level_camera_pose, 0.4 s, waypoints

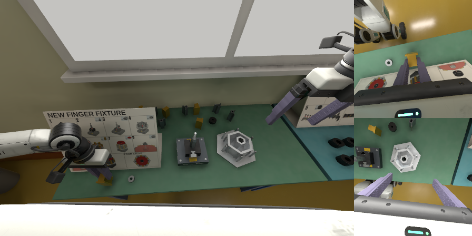R 370 302 228, 0 100 0, 100 0 -1, 128. L -302 541 114, 0 98 -18, -100 0 0, 24. Base. Head 1 52. Camera 600, 0 79 62, 100 0 0
R592576307500600500600500499128 L424635279500598482400500500024 B500500500 E500500

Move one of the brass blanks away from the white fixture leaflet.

R593576307 L460630280507599485409500458001
